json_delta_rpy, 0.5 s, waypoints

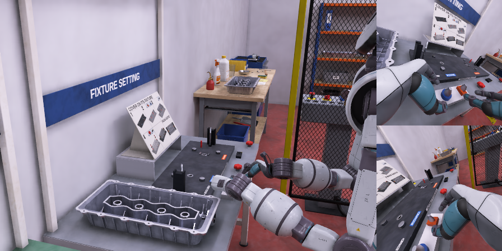R 579 -47 74, 78 14 -61, 18 -98 0, 29, tips 21 23 153, 22 92 154, 9 54 93. L 603 93 69, 0 -79 -61, -100 -1 0, 37, tips 21 -18 154, 22 -97 155, 8 -54 93. Base. Camera 111 1473 832, 43 -85 -30, -89 -46 1

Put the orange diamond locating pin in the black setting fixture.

{"right": {"position": {"x": 11.3, "y": -1.0, "z": -11.8}, "rotation": {"roll": 0.0, "pitch": 0.0, "yaw": 0.3}, "grip": 0.21, "thumb": {"thumb_x": 0.0, "thumb_y": 3.5, "thumb_z": 0.0}, "index": {"index_x": 0.0, "index_y": -2.5, "index_z": 0.0}, "middle": {"middle_x": 0.0, "middle_y": 0.0, "middle_z": 0.3}}, "left": {"position": {"x": 3.1, "y": -12.7, "z": -8.7}, "rotation": {"roll": -0.5, "pitch": 0.4, "yaw": 0.1}, "grip": 0.29, "thumb": {"thumb_x": 0.0, "thumb_y": -2.6, "thumb_z": 0.0}, "index": {"index_x": 0.0, "index_y": 2.5, "index_z": 0.0}, "middle": {"middle_x": 0.0, "middle_y": -0.1, "middle_z": 0.0}}, "base": {"forward": 0.0, "left": -0.2, "turn_left": 0.0}}
